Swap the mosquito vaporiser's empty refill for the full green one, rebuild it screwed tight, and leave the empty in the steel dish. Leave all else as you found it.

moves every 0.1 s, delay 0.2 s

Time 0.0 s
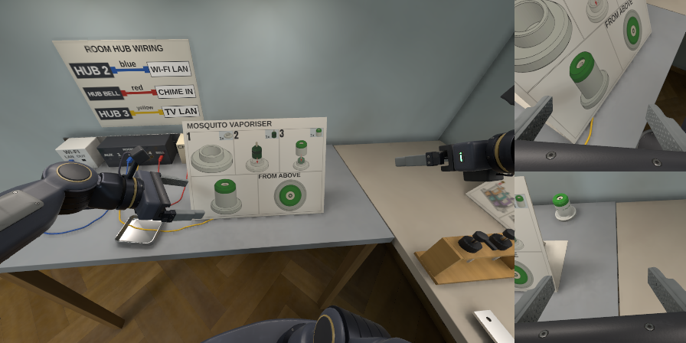C540 R592566337485566574598502518110e559540229 L459593331564562545555504417110e418537229

hold
R500498500 L500498500
R500495500e500495500 L500495500e500495500
R500490499e500490500 L500490499e500490500
R500485499e500485499 L500485499e500485500
R500481499e500481500 L500481499e500481500
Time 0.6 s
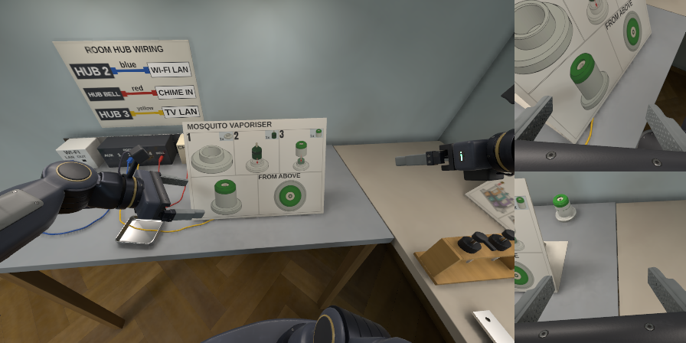C540 R592566337485566574598502518110e559540229 L459593331564562545555504417110e418537229

R500476500e500478500 L500476500e500478500
R499473499e500478501 L500473500e500478499
R499474499e500479501 L500474499e500479499
R500478499e500479500 L500478499e500479499
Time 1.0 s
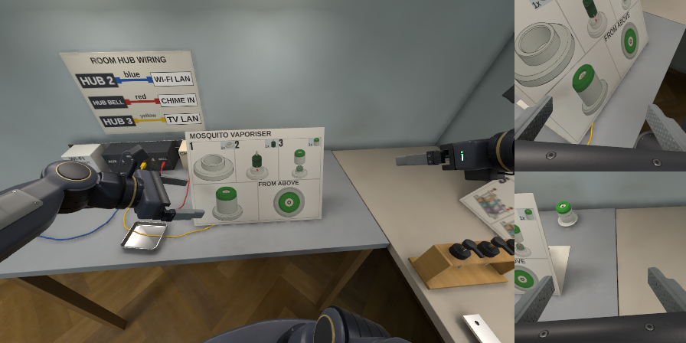C540 R592565337485566574598502518110e559540229 L459592331564562546555504417110e418537228

R500477500e500478501 L499477499e500478500
R500479500e500478500 L500479500e500478500
R500479499e500479500 L500479500e500478500
R500478499e500479500 L500479499e500479500
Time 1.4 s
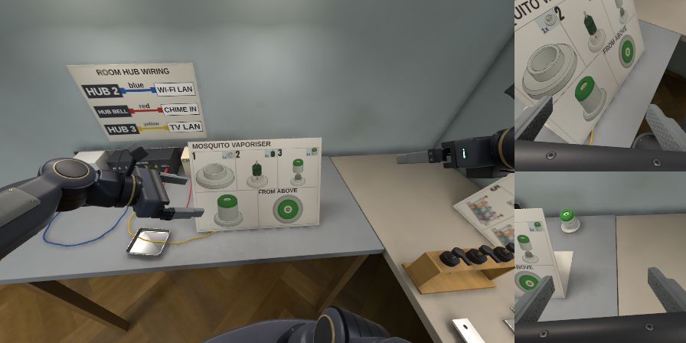C540 R592564337485566574598502518110e559540229 L459591331564562546555504417110e418537228

R500479499e500479500 L500479499e500479500
R500478500e500478500 L500478499e500478500
R500478500e500478500 L500478500e500478500
R500478500e500479500 L499479500e500479500
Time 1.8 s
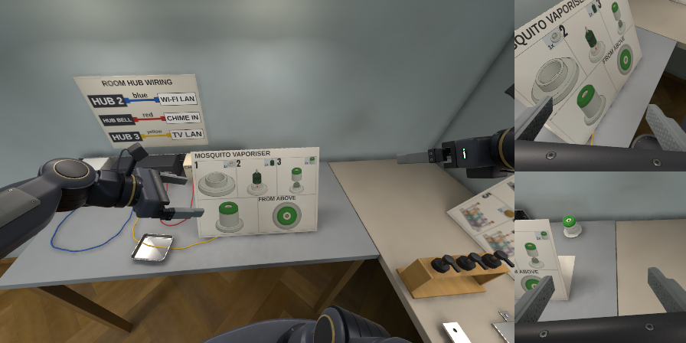C540 R592564337485566574598502518110e559540229 L459591331564562545555504417110e418537228

R500480499e500479499 L499480500e500479500
R499479499e500479499 L500479499e500479500
R499478499e500479500 L500478499e500479500
R500477499e500479500 L500477499e500479500
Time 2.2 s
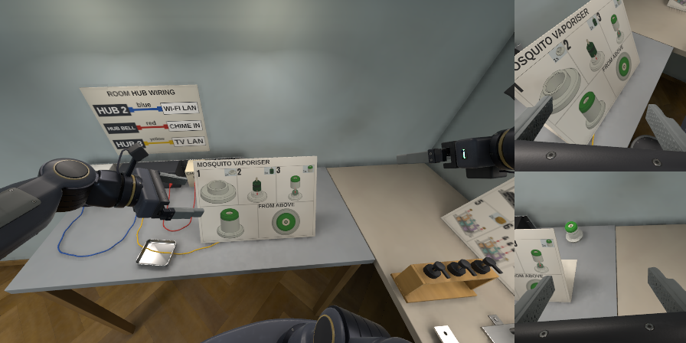C540 R592565337485566574598502518110e559540229 L459592331564562546555504417110e418537228

R500478499e500479500 L500478500e500479500
R500480500e500479500 L500480500e500479500
R500479500e500479500 L500479499e500479500
R500480499e500479500 L500480499e500479500
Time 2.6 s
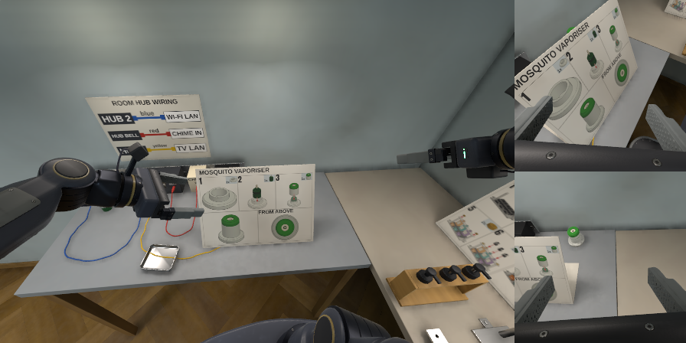C540 R592564337485566574598502518110e559540229 L459591331564562546555504417110e418537228

R500479499e500479500 L500479499e500479500
R500477499e500478500 L500477500e500478500
R500480500e500479500 L500480500e500479500
R500484500e500480499 L500484499e500479501
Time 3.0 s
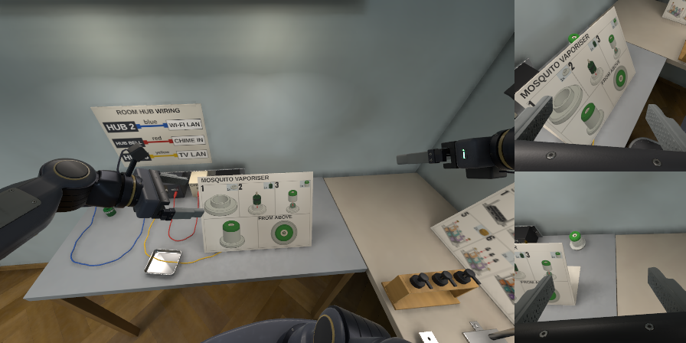C540 R592564337485566574598502518110e559540229 L459591331564562546555504417110e418537228

R500489499e500484499 L500489499e500483501
R499493499e500491499 L500493499e500491501
hold
L499499500
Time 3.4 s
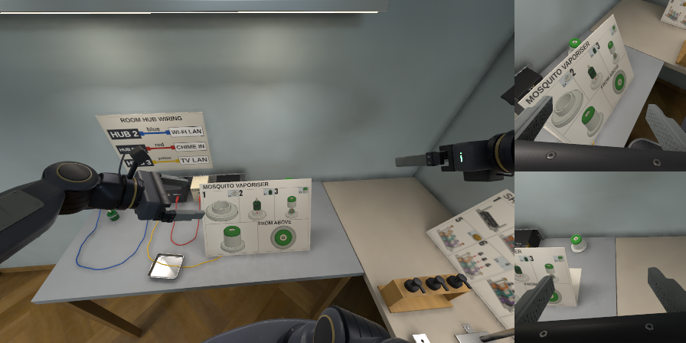C540 R592567337485566574598502518110e559540229 L459593331564562545555504417110e418537229

hold
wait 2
B501502504
B505507515
B510514531
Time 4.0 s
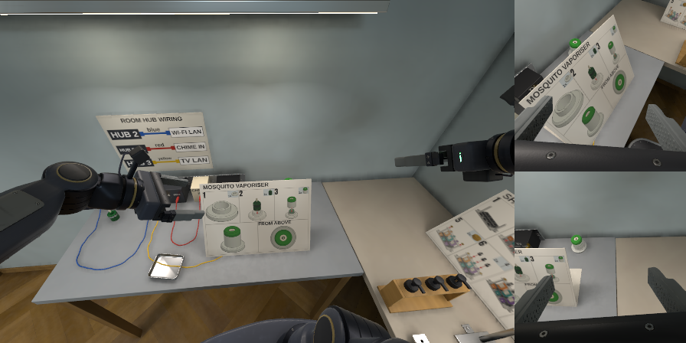C540 R592566337485566574598502518110e559540229 L459593331564562545555504417110e418537228

B514521546
B517526557
B519531566
B520533570
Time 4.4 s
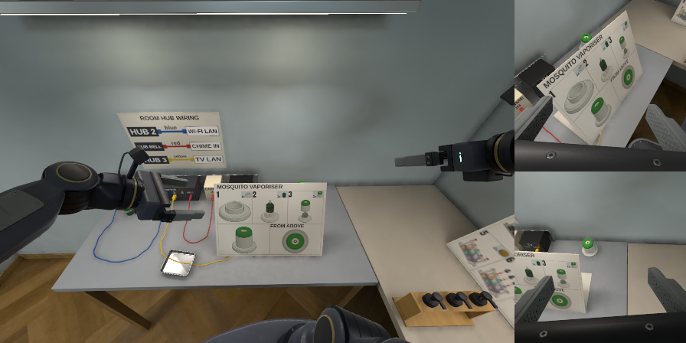C540 R592566337485566574598502518110e557540231 L459593331564562546555504417110e416537227

B520532569
B519529564
B516526557
B513520543
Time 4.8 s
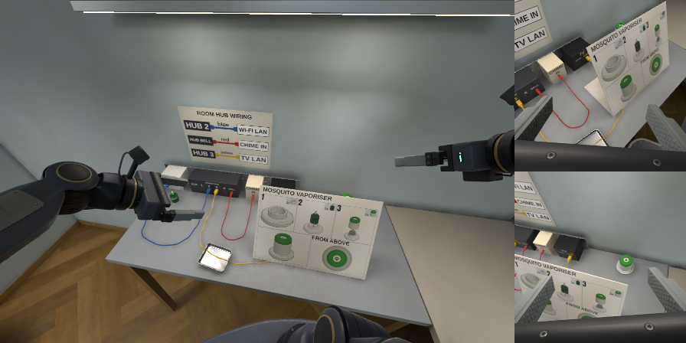C540 R592566337485566574598502518110e558540231 L459593331564562545555504417110e417537227

B509513529
B504506513
R503500499
hold
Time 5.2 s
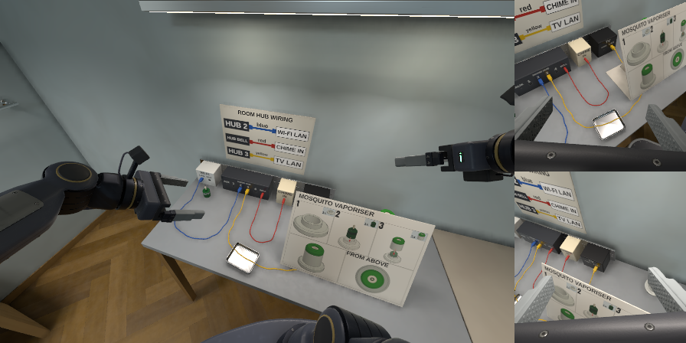C540 R592566337485566574598502518110e560540229 L459593331565561545555504417110e419537228

hold
hold
hold
hold
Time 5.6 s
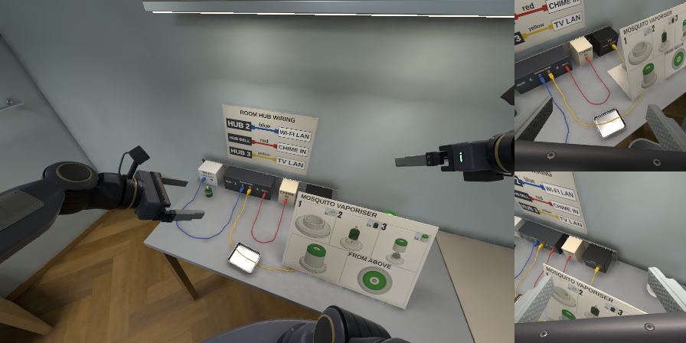C540 R592566337485566574598502518110e559540229 L459593331564562545555504417110e418537229

hold
R505506503498495494470
R511514507496489487500
R518523511494482481500
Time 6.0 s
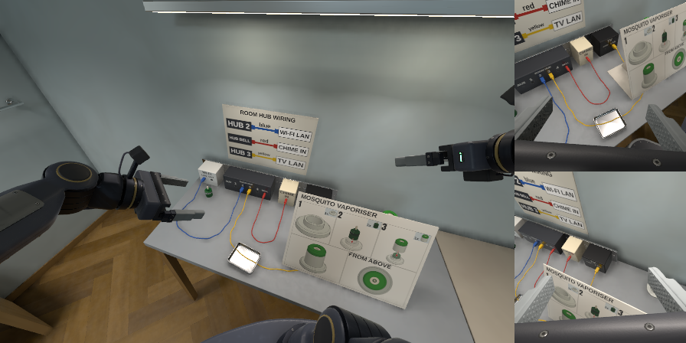C540 R593567337485567573598499521110e560540230 L459593331564562546555504417110e418537229

R523528514493477477500
R525530515492474475500
R526531516492472475500
R525530515491471477500
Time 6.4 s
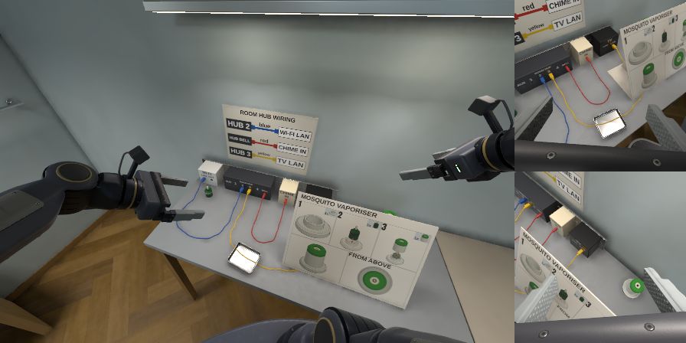C540 R602578343487578561582474551086e567538242 L459593331564562546555504417110e418537229

R525531515491470478500
R525530515491469480500
R525530514490468481500
R525530515490467482500
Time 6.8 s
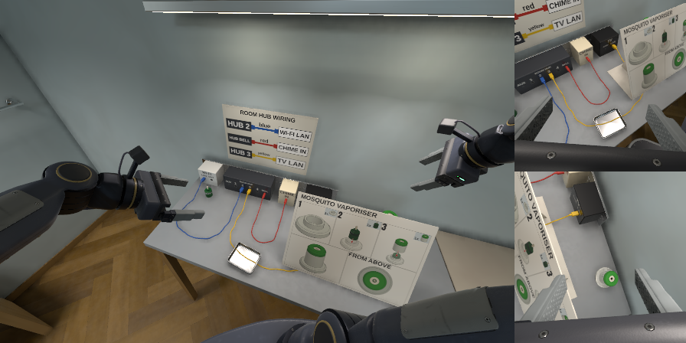C540 R613591350490589545541462583080e571537261 L459593331564562546555504417110e418537228

R525530515490467484500
R525532514490466486500
R525533514490466488500
R524537514490465490500
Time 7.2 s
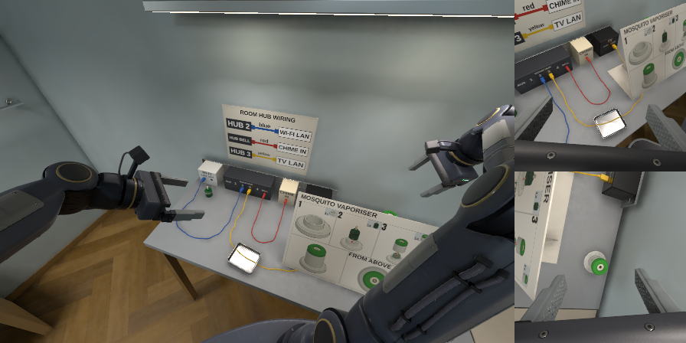C540 R623605356494596527488472595080e573541284 L459593331564562546555504417110e418537228

R522539514491466491500
R520541514492467493500
R518541513492470494500
R516543512493473496500
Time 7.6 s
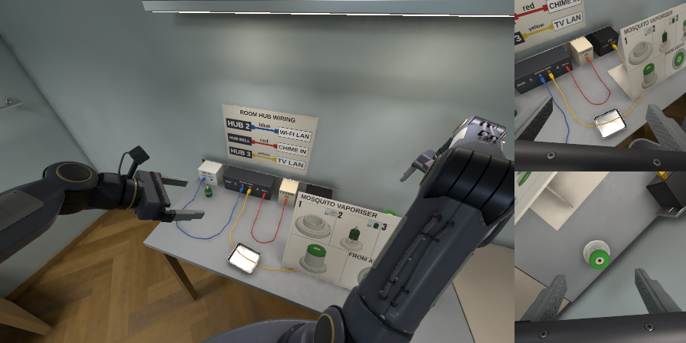C540 R633621363497599511441489580080e578552302 L459593331564562546555504417110e418537228

R513543511495476497500
R510543509496479498500
R508541508498481498500
R506542507499484499500
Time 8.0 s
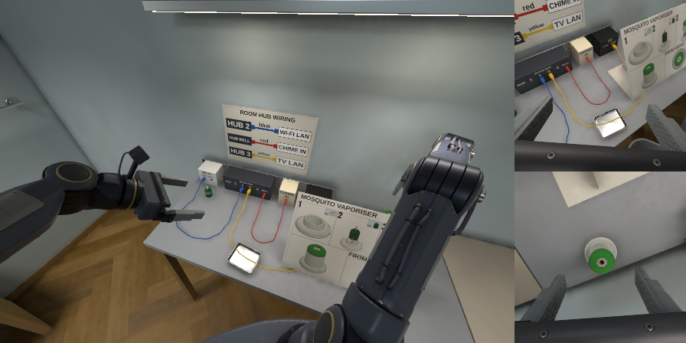C540 R639640368499600502416498554080e584565313 L459593331564562545555504417110e418537228

R504540507499487499500
R502534505500490499500
R501524504501493500500
R500511501
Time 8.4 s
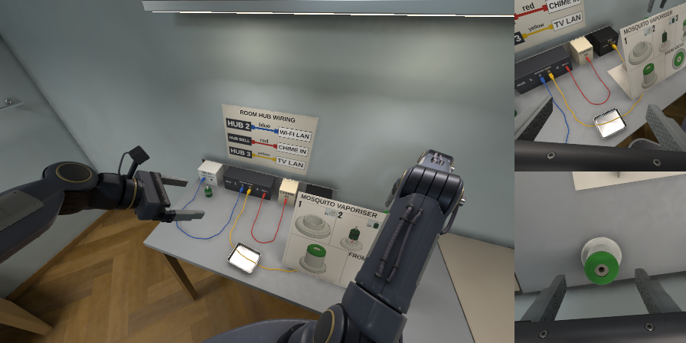C540 R641657371500600500406500535080e588574319 L459593331564562545555504417110e418537228

R500502499500499500500
hold
R499499499
hold
hold
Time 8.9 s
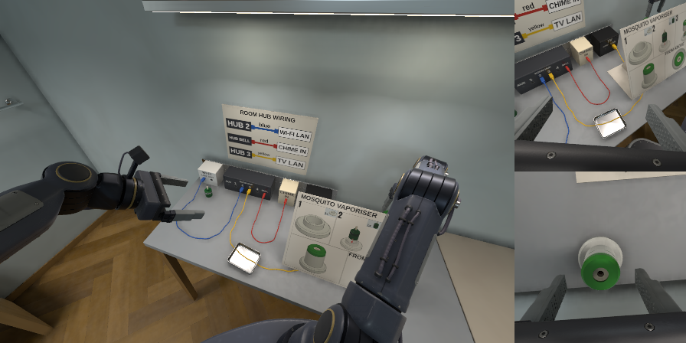C540 R641661372499600500405500532080e589576319 L459593331564562545555504417110e418537228

R499498499
R498497498
hold
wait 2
R501506502500500500492
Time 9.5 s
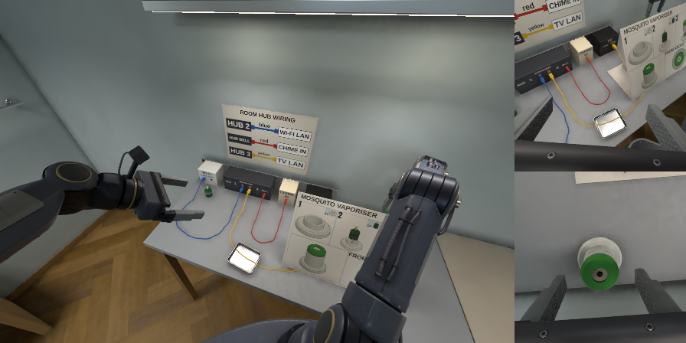C540 R641660372500600500405500532080e589576319 L459593331564562545555504417110e418537228

R503514505
R503520507
R503522506
R502521504
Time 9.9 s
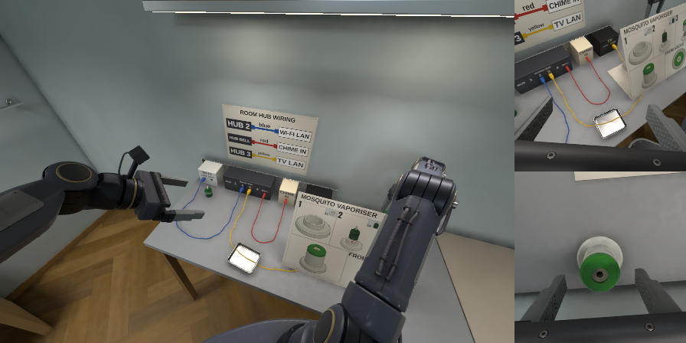C540 R642665373499600500405500532080e590581321 L459593331564562545555504417110e418537228

R500518501
R499515499
R499512499
R499507499
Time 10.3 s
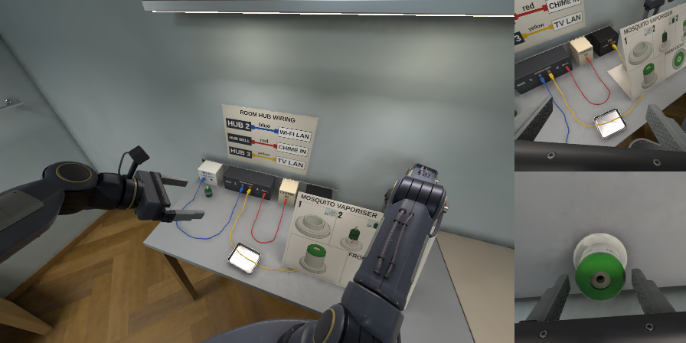C540 R642674375499600500405500532072e591586323 L459593331564562545555504417110e418537228

hold
hold
R500498499500500499460
R500498499500500499460
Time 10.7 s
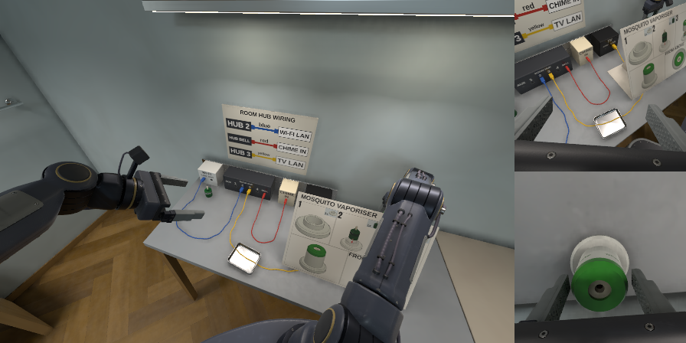C540 R642676375499600500405500532072e592587324 L459593331564562545555504417110e418537228

R500498499500500500460
hold
R499499499
R499499499500500500460
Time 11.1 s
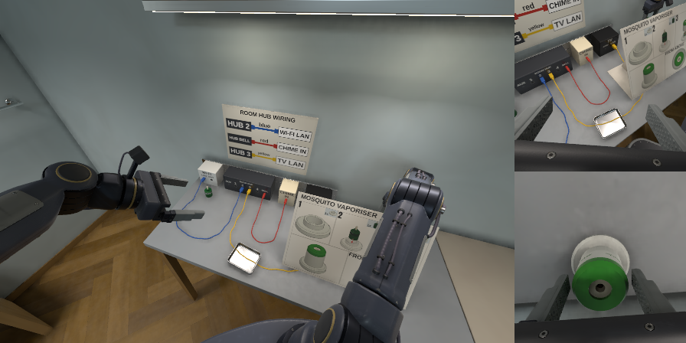C540 R642676375500600500405500532060e592587324 L459593331564562545555504417110e418537228

R499499499500500500490
R499499499501500500490
R499499499500500500490
hold
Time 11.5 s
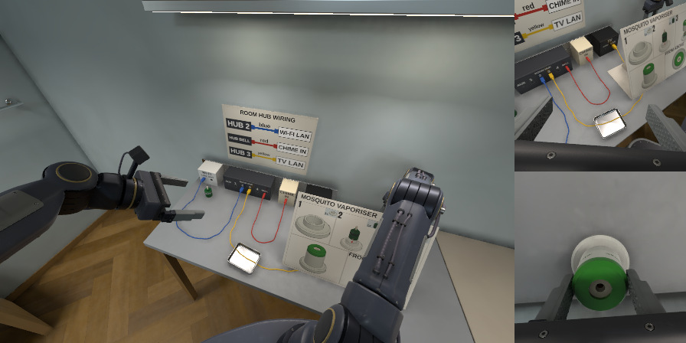C540 R642676375500600500405500532059e592587324 L459593331564562545555504417110e418537228

hold
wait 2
R499488498
R497476496500501500500
R491461494501503500500
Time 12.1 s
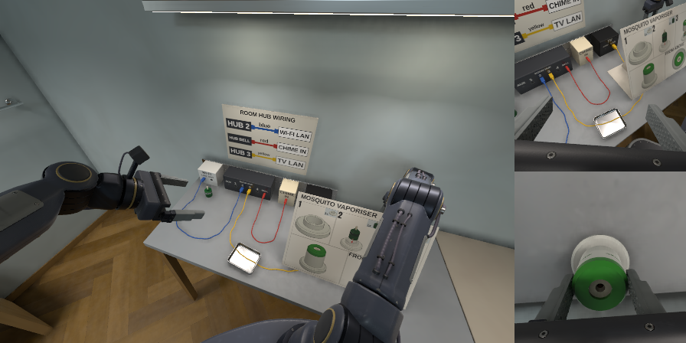C540 R642676375500600500405500532059e591587323 L459593331564562545555504417110e418537228

R483452493501506500500
R478449492500508500500
R475450492500510500500
R471452493500511500500
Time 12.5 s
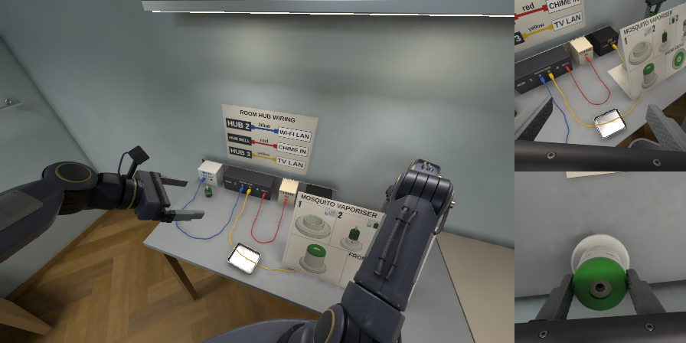C540 R638660373500600501408500538059e586572319 L459593331564562545555504417110e418537228

R467454496500511500500 L499500499500500500496
R461460500500512500500 L497504501
R455468504500513500500 L494510504501500499500
R450477508500514500500 L491519509501500497500
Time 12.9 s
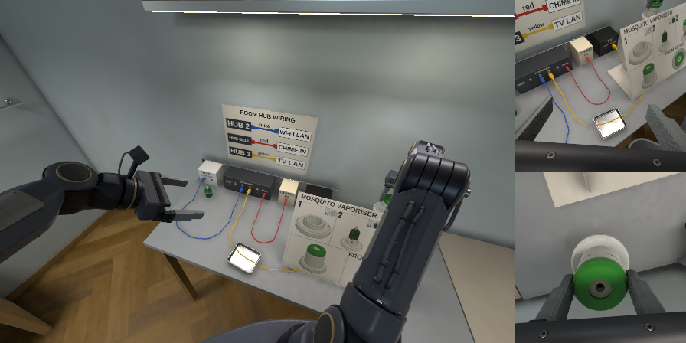C540 R625641371500600500415500553059e576558312 L459593331564562545555504417110e418537229

R448484511500514500500 L488527512501500497500
R447491513500514501500 L487530514502500497500
R447494515500514501500 L487531514502500497500
R447496515500514500500 L486532515502500496500
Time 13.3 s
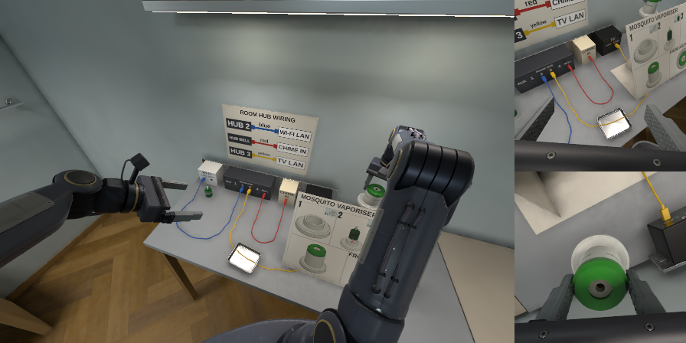C540 R601633376500600500429500571059e567551309 L455604336567558546555504416106e417537238

R446496515500513500500 L486532515502500496500
R446496515500513500500 L486531515502500497500
R447496516500514500500 L486530514501500497500
R447496516500514501500e473503510 L486531514501500497500
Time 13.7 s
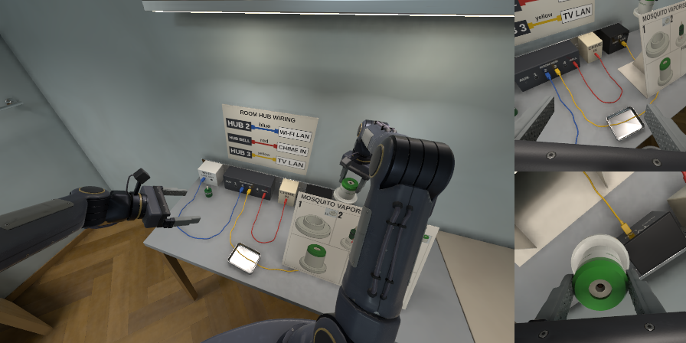C540 R582632381500600500443500582059e558549310 L450616342570554547555503416106e414540252

R447497514501513501500 L487531515502500497500
R446498512501514500500 L487531515502500497500
R447498511500514500500 L487530515502500497500
R446499510500514500500 L487530515501500497500
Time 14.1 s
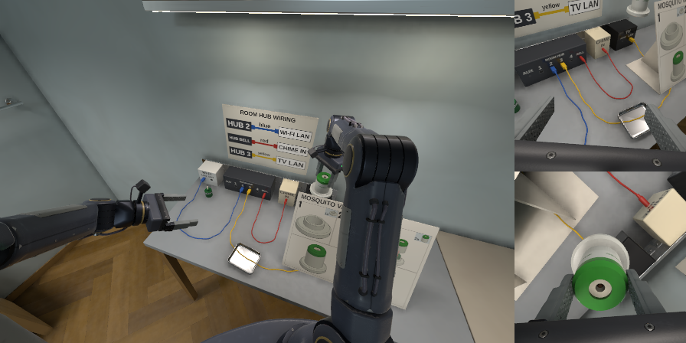C540 R559631388500600500460500592059e546550313 L444630349572550548555502416106e409547266

R446501508500515500500 L487531515501500497500
R446503505500516500500 L487531514502500497500
R446504503500516500500 L488531514502500497500
R445506500501516501500 L490531514502500497500
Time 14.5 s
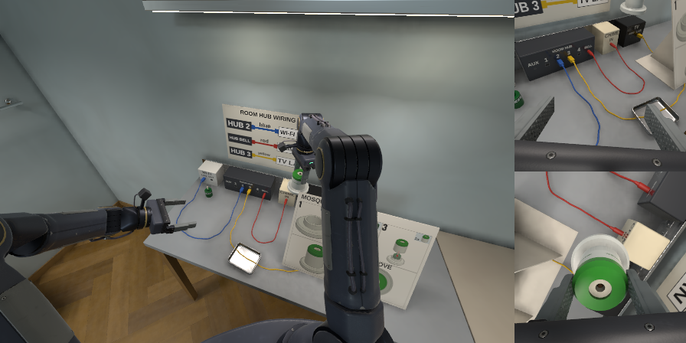C540 R536632392500600500482500598059e535553316 L438643356575546549554501416106e403558278

R445507498501516500500 L491531514501500497500
R447508495500516500500 L492529513501500497500
R446510493500516500500 L494530513501500498500
R448512490500516501500 L496531512501499498500
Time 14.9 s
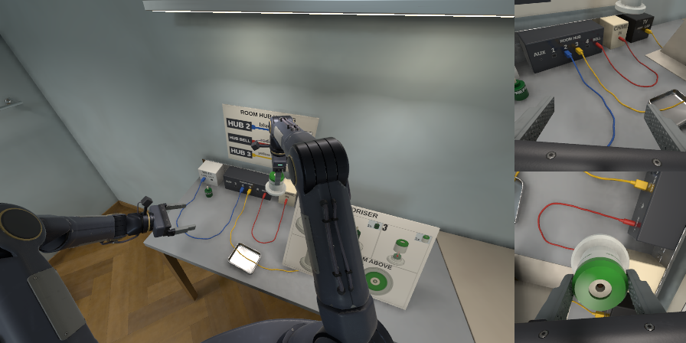C540 R513635392501600500505500600059e522557317 L434656362577541549554500416106e398571287

R448513488500517501500 L499530511
R450513486500517500500 L502528510501500499500
R449514485500517500500 L505527509
R450515485501516500500 L505521506
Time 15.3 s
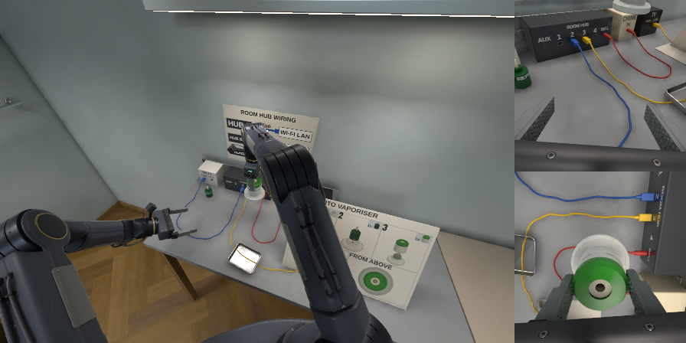C540 R491641388500600500529500596059e510561315 L433669367578538550554500416106e396584294

R451516485500516500500 L505513503
R453517485500516500500 L503505501
R455520487500516501500 L502501500
R459524489500514501500
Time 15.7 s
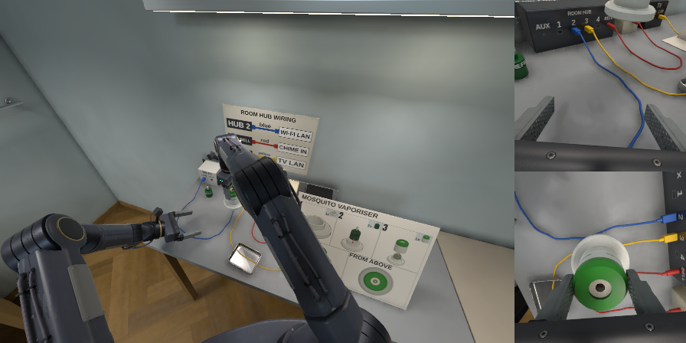C540 R467649381501600500554500584059e498568312 L434678370578538550554500416106e396591297

R466529492500512500500 L501499499
R473535495500511500500
R479537498501509500500
R486534499500506501500
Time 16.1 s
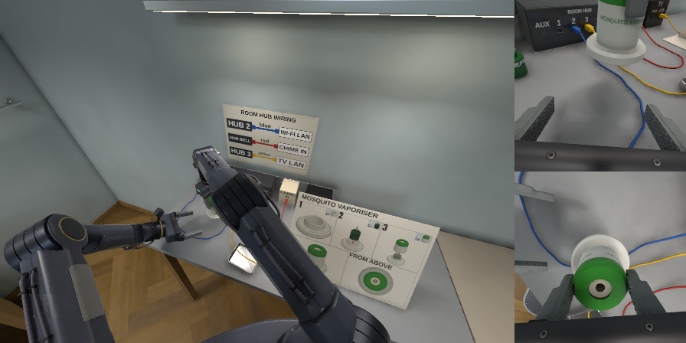C540 R453660378501600500567500574059e488580313 L435678370578538550554500416106e396590297

R492526499500504501500
R497519499
R500512499
R501505500
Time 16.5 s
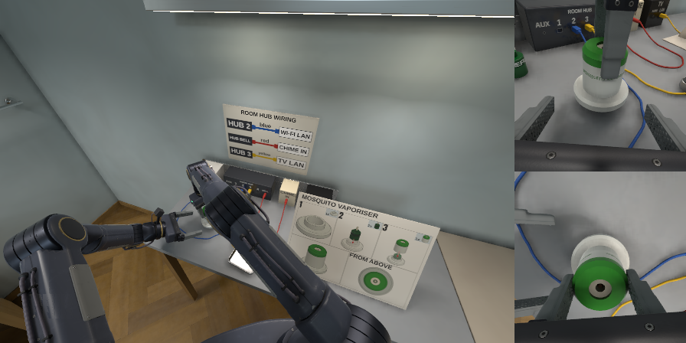C540 R447674378500600500574500568059e485589314 L434678370578538550554500416106e396590297

hold
hold
hold
hold
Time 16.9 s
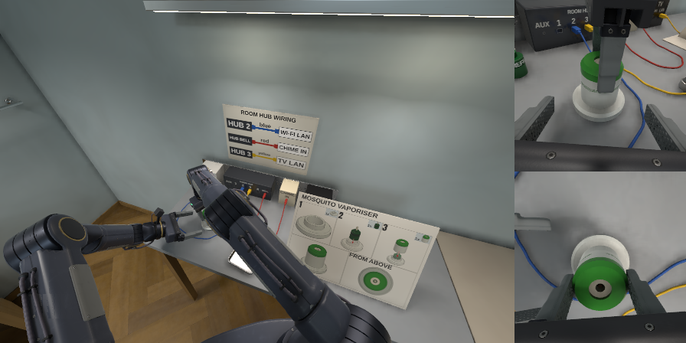C540 R447676378500600500574500568059e485590315 L434678370578538550554500416106e396591297

hold
L502499499
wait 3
L507503503500500500496
R502499499 L514508508
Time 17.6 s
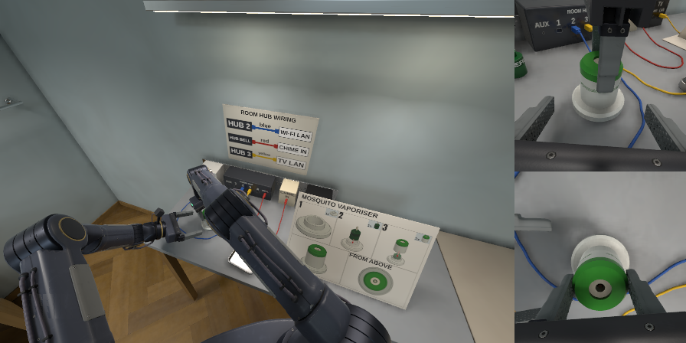C540 R447676378500600500574500568059e485590315 L435678370578538550554500416106e396590297

L520513512e511515514
L523515513
L523515513
L520512511
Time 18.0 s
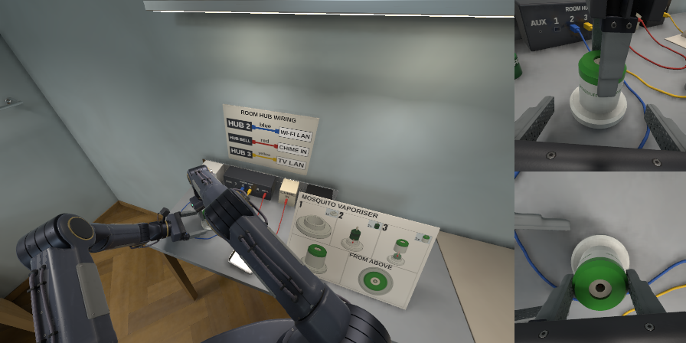C540 R447676378500600500574500568059e485589315 L440682374578538550554500416102e399596302

L514509508
L511506506
L507503503
hold
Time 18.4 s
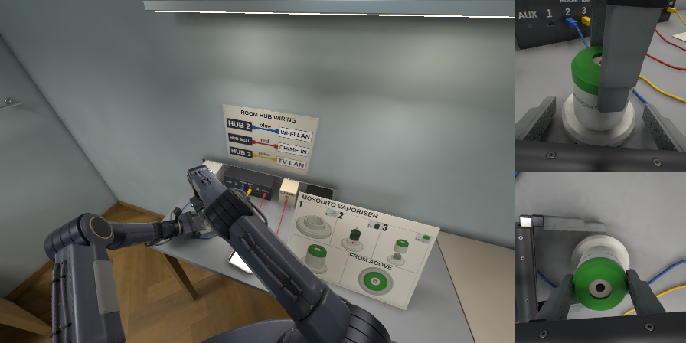C540 R447676378500600500574500568059e485589315 L448687378578538550554500416102e402601305

hold
L500499499500500500460
L500499499500500500460
L501499499500500500460
